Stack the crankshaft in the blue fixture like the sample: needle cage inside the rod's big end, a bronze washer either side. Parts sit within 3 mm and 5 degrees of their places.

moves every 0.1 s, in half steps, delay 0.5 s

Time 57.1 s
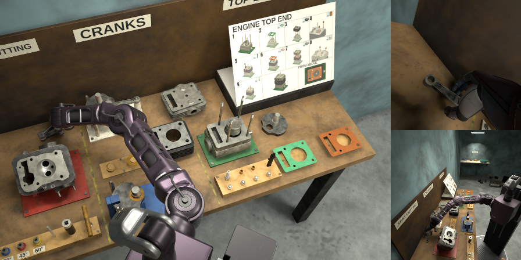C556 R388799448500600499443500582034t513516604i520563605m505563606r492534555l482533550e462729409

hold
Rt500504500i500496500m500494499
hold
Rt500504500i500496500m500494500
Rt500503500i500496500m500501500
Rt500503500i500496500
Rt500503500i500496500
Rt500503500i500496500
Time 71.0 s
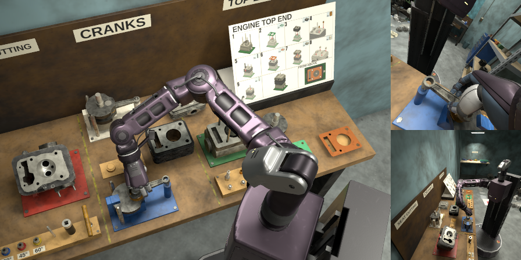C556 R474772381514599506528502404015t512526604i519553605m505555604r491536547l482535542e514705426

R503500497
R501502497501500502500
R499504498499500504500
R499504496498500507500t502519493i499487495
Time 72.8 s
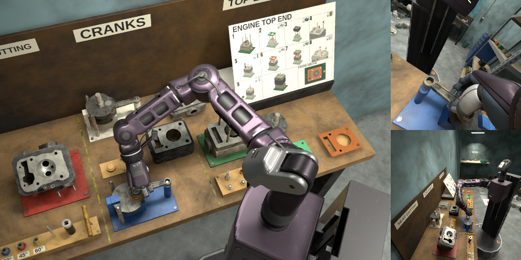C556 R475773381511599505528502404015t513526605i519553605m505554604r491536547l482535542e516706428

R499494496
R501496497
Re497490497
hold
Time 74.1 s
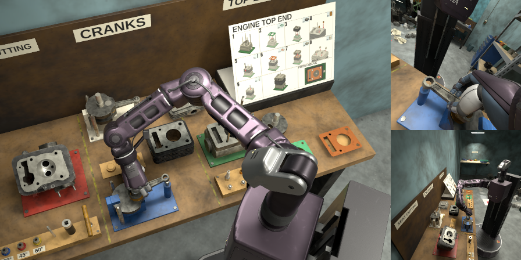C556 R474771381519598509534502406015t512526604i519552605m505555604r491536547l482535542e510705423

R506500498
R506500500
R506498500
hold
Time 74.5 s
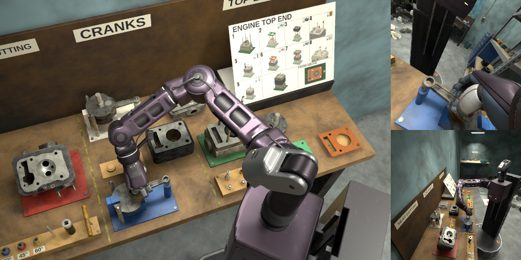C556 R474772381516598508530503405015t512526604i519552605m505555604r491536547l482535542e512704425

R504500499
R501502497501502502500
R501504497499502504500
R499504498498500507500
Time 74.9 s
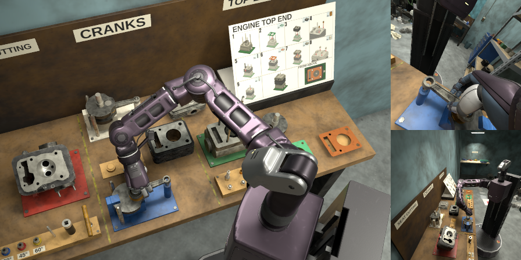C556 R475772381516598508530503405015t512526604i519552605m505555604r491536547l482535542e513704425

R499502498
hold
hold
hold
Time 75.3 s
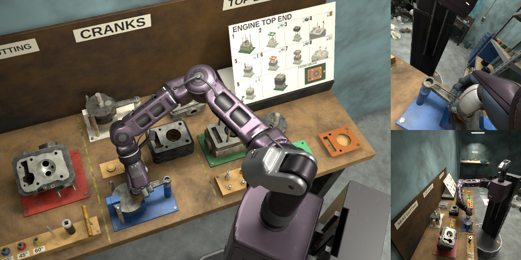C556 R475773381515599508530503405015t512526604i519552605m505555604r491536547l482535542e513705426

hold
R501502497498500505500
R501504497497502510500
R504506499494502515500
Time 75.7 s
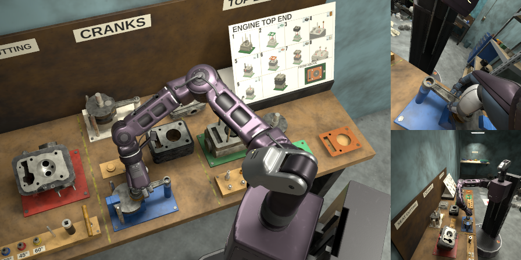C556 R475773381513599507530503405015t512526604i519552605m505555604r491536547l482535542e514705426

R504506499494500515500
R504510499495500510500
R501512497498500505500
R501510497
R501506497
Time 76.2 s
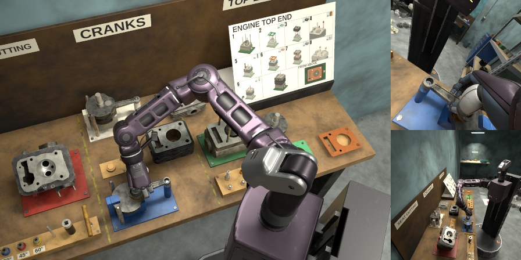C556 R475774381509599506529503404015t512526604i519552605m505555604r491536547l482535542e515706427

hold
hold
hold
hold
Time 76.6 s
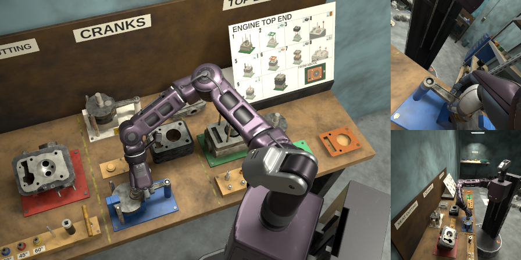C556 R475776381503600503529502404015t512526604i519552605m505555604r491536547l482535542e518707429

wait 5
R499500498
hold
hold
R501502497t502515495i499491497m500495498
Rt501505498i500497499m500498499
Rt500499500i500501500m500501500
Rt500497500i500503500m500503500
Rt500496500i500505500m500505500
Rt501490500i500509500m500509501r500499504l500499503
Rt501493500m500506501r500499503
Rm500502501r500498505l501498505
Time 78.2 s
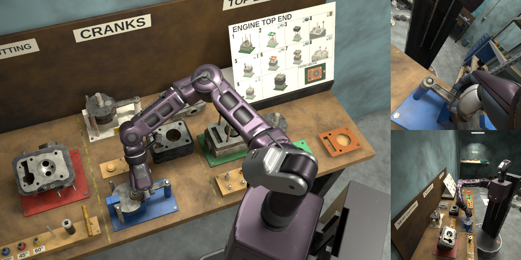C556 R475777381503600503529502404016t512525604i520553605m505555604r491536547l482535542e518708429

Ri500501500r500500503l500499502
Rr500500503
Rr500500502l500500501
R501494497
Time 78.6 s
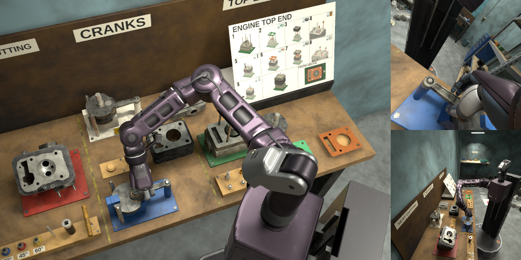C556 R475777381503600503529502404030t512518605i520560605m505562604r491535549l482534544e518708429

R501490497r500500502
R499482498l501500501
R501476497r500500501l501500501
R501480497r500499501l500500501
Rl500500502
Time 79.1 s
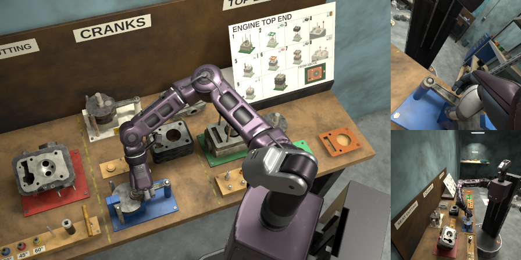C556 R475777381503600503529502404034t513516604i520562605m505562605r491535553l481533547e518708429

hold
hold
Ri500502500
Rt500494501i499508502m500493497
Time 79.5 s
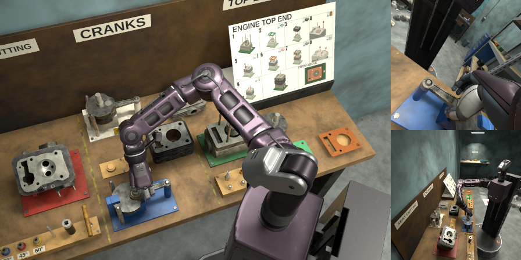C556 R475774381503600503529502404034t513516604i520562605m505562605r491534555l482533549e518707430

Rt500485501i497517501m499481483
Rt500478500i495522499m500476467
Rt500480498i495518497m501483463
Ri496509497m501494477
Ri498503499
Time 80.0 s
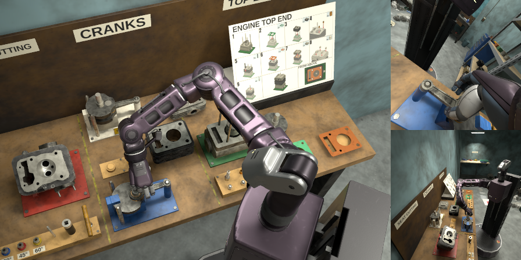C556 R475773381503600503529502404035t513515604i520564605m505562605r492534556l482533550e519706430

Rm500500497
hold
R497496503500504500500t500507501i499490499
R494494513502512499500t500511497i499488497
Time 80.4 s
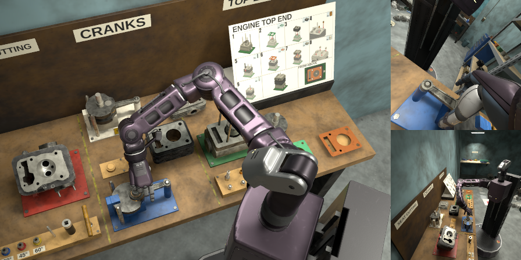C556 R475773381503600503529502404057t513493604i514587605m505537568r492534556l482533550e519706430

R486490528501522497500t500512493i500487491e513490508
R482488540501532496500t500512488i500490488e518488511
R476492548501538496500t500506492i500497494
R475502551500540494500t500504493i500498495
R474512553500542494500t500503499i501497499m500500499r500500499l500500499
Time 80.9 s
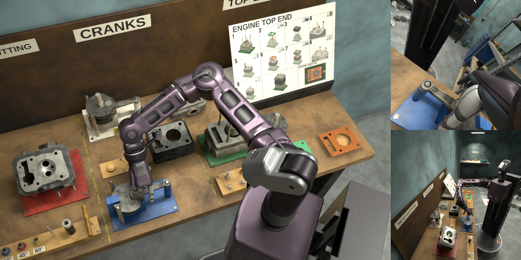C556 R475773381503600503528502404053t513494604i513582605m505537563r492534556l482533550e519706430

R474520553498542494500t500500499i500499498
R476526553499542496500t500501499i500500499
R476532553499542496500l501500500e510518505
R476536553498542494500m500500501r500500501e507520502
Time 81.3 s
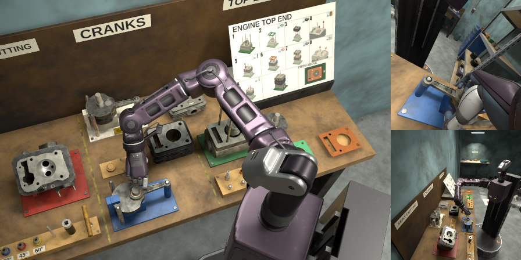C556 R471772389506600502507502400034t513507594i512571594m505537563r492534556l482533550e522705432

R475540555498542494500e499520498
R474542553498542494500e501530497
R476542553499542496500e501530497
R478542548497540497500e501530496
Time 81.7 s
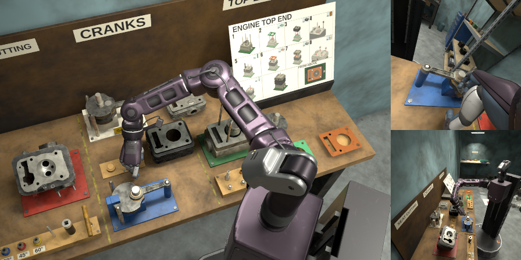C556 R467775398510600499483501401032t513509592i513569592m505537562r492534555l482533550e524708433

R483544542497532499500e496534493
R488542527499522498500e493538492
R494538513e499538492
R498528501e500528494
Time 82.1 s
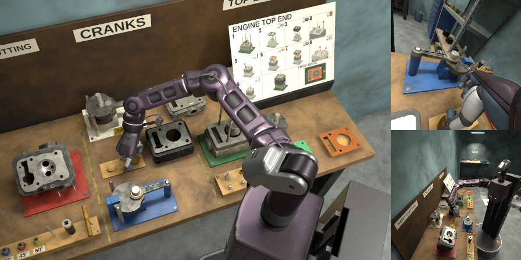C556 R462783410513599494454500411031t513510591i513570591m505537563r492533556l483533550e524714433

Re499514496
R501504497
hold
R501500497
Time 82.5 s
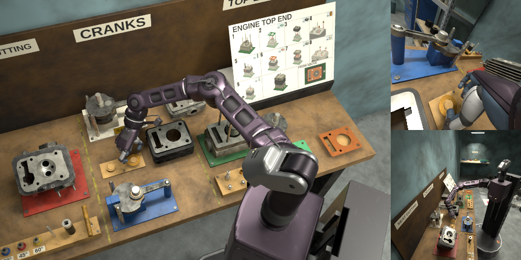C556 R459791417513599489438500421031t513510591i513570591m505537563r492533556l483533550e523719432

hold
hold
hold
R499502498
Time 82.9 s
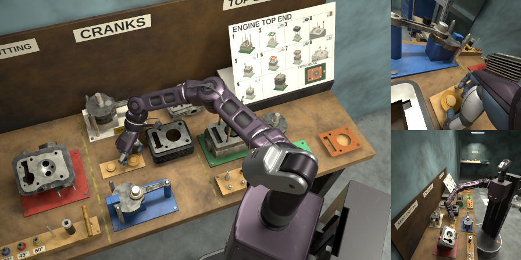C556 R458794418513599490437500422031t513510591i513570591m505537563r492533556l483533550e523722431

R497508499501500502500
R497514499
R497518499
R499514498
R501512497
R501506497
R501504497
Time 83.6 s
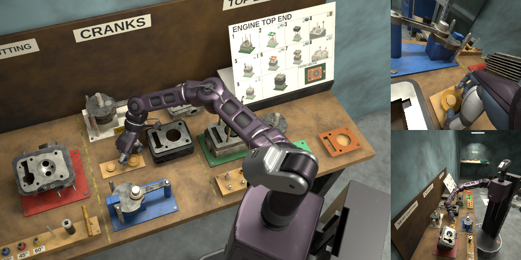C556 R458795418513599490437500422031t513510591i513570591m505537563r492533556l483533550e523723430

hold
hold
hold
hold
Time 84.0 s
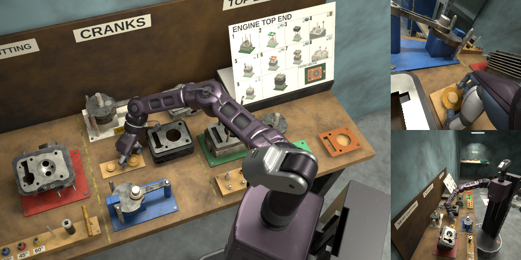C556 R458798418512599490437500422031t513510591i513570591m505537563r492533556l483533550e522725429

hold
Rt500504499i500495500
hold
Rt501504499i501495500
Rt500501500i500499500
Rt500502500i500498500m500500498r500500498l500500499
Rm500500497l500500498
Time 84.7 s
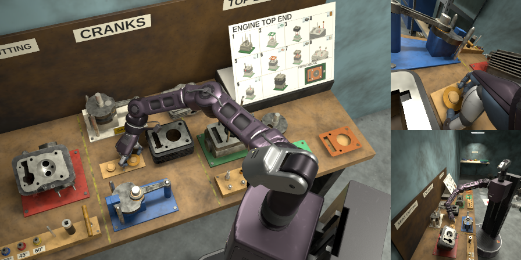C556 R458799418512599490437500422030t513510591i513569591m505537563r492533556l483533550e522726429

Rt500503500i500497500r500500497
Rm500500497l500500498
Rr500501498
Rm500500498l500501499
hold
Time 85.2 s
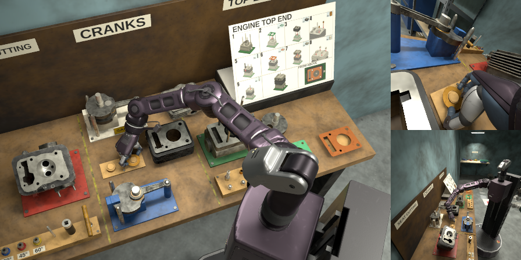C556 R458799418512599490437500422026t513513590i513566591m505537561r492533554l482533549e522726429

hold
R501492497
R501484497
R502474493
R505468484
R508456461
R511442441e518452521
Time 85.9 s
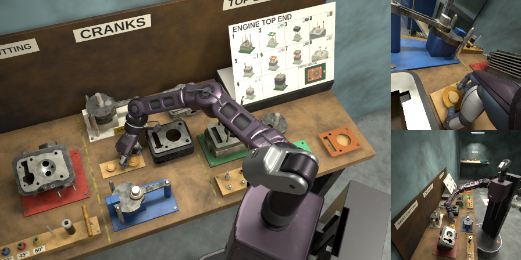C556 R458799418512599490437500422026t513513591i513565592m505537558r492534552l482534547e522726429

R514430423e522436520
R517424416
R519420409498500501500
R519424409
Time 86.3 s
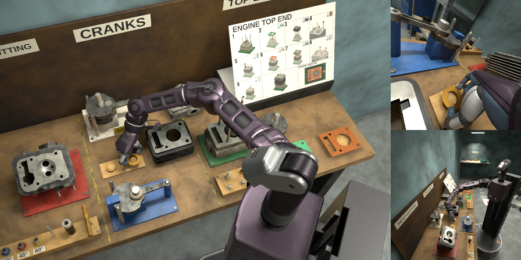C556 R458794416512599490437500422025t513513591i513565592m505537558r492534552l482534547e524721432

R519428402
R519440402e491442493
R517464414498500501500e483452487
R514490432e483474489
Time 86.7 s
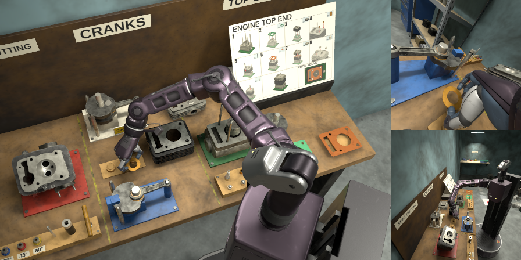C556 R461781402512599490437500422025t513513591i513565592m505537558r492534552l482534547e528710435

R509512459e484496491
R504522482e490512497
R501520496
R499510498
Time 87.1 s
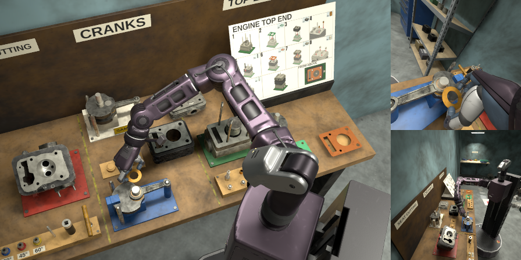C556 R464769385512599490437499422025t513513591i513565592m505537558r492534552l482534547e526699434

R499504498
hold
hold
hold
